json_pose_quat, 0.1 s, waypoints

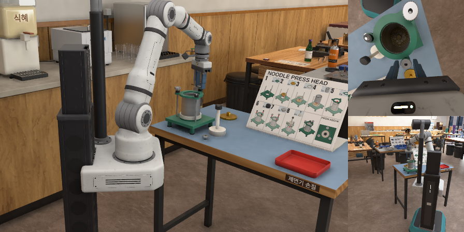R 382 412 194, 0 0 -100, -36 93 0, 38. Base. Camera 49 -1415 656, 11 94 -32, 99 -11 3
{"arm": {"position": [0.382, 0.412, 0.194], "rotation": [0.001, 0.186, -0.983, 0.002], "gripper": 0.038}, "base": [0.000, 0.000, 0.000]}

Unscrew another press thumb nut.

{"arm": {"position": [0.382, 0.411, 0.194], "rotation": [0.002, -0.088, -0.996, 0.002]}}
